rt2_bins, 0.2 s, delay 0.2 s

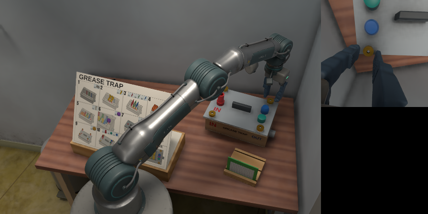R 375 -677 165, 0 -1 -100, 79 61 0, 35. Base. Camera -573 -78 1197, 69 -10 -72, -20 -98 -6

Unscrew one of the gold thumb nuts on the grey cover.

0 129 128 121 128 128 128 155 128 128 128
